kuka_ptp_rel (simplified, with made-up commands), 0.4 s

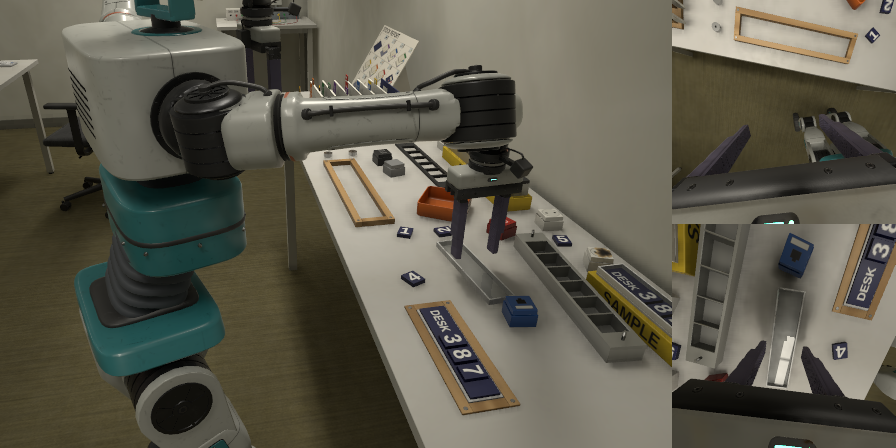R joints 98 35 -113 81 -80 73 -32, 538 -225 52, 0 0 -100, -97 26 0, 66. L joints -16 125 33 124 -55 81 -134, 337 283 244, 0 0 -100, 0 -100 0, 128. Torso joints 389. Base. Camera -151 -855 568, 46 76 -46, 86 -51 0

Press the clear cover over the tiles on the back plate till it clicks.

R: PTP_REL {A1 -2.03, A2 -0.55, A3 -0.34, A4 -1.06, A5 -0.96, A6 -1.71, A7 -0.21}
